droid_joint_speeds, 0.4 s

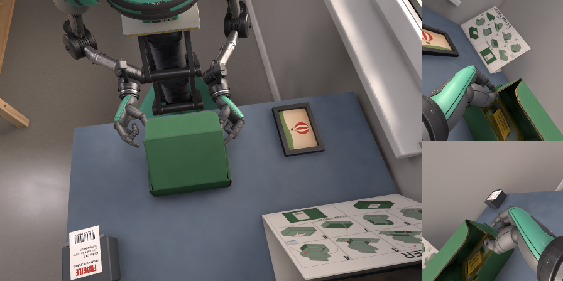R joints 3 21 -32 130 -41 -54 138, 507 -84 933, 80 57 -19, 57 -82 -6, 20, tips 15 22 124, 16 72 125, 6 44 75, -10 40 66, -22 39 59. L joints 0 16 -20 124 -38 -45 136, 544 146 920, 85 -51 -15, -50 -86 9, 0, tips 16 -39 124, 16 -52 125, 6 -45 63, -10 -43 56, -22 -42 51. Torso joints 225. Base. Camera 844 66 1626, -40 6 -92, 15 99 0

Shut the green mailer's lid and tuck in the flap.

[0.25, 0.65, 0.14, 0.18, 1.01, 0.01, -0.56, 0.46, 0.000, -0.036, 0.000, 0.000, 0.036, 0.000, 0.000, 0.000, 0.000, 0.000, 0.000, 0.000, 0.000, 0.000, 0.000, 0.00, 0.00, 0.00, 0.01, 0.00, 0.00, 0.00, 1.00, 0.000, 0.000, 0.000, 0.000, 0.000, 0.000, 0.000, 0.000, 0.000, 0.000, 0.000, 0.000, 0.000, 0.000, 0.000, 0.000, 0.000, 0.000, 0.000]
